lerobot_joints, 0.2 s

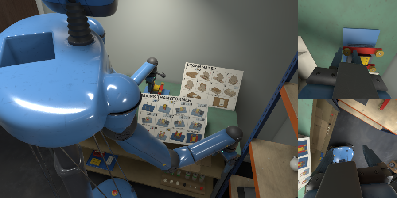R joints 3 27 81 0 -108 -3, 590 -241 997, 0 0 -100, 0 -100 0, 94. L joints 33 24 80 0 -105 104, 500 483 967, -1 0 -100, 69 72 -1, 33. Torso joints 799. Base. Camera -17 -650 1936, 31 69 -65, 93 -38 4
{"right_j1.pos": 2.9, "right_j2.pos": 27.0, "right_j3.pos": 81.2, "right_j4.pos": 0.0, "right_j5.pos": -108.2, "right_j6.pos": -2.9, "right_grip.pos": 100, "left_j1.pos": 32.5, "left_j2.pos": 24.2, "left_j3.pos": 80.3, "left_j4.pos": -0.1, "left_j5.pos": -104.8, "left_j6.pos": 103.6, "left_grip.pos": 35, "t1.pos": 799.0, "forward.pos": 0.0, "left.pos": 0.0, "turn_left.pos": 0.0}

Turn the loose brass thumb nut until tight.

{"right_j1.pos": 2.9, "right_j2.pos": 27.0, "right_j3.pos": 81.2, "right_j4.pos": 0.0, "right_j5.pos": -108.2, "right_j6.pos": -2.9, "right_grip.pos": 100, "left_j1.pos": 32.4, "left_j2.pos": 24.0, "left_j3.pos": 80.7, "left_j4.pos": -0.3, "left_j5.pos": -104.7, "left_j6.pos": 130.6, "left_grip.pos": 0, "t1.pos": 799.0, "forward.pos": 0.0, "left.pos": 0.0, "turn_left.pos": 0.0}
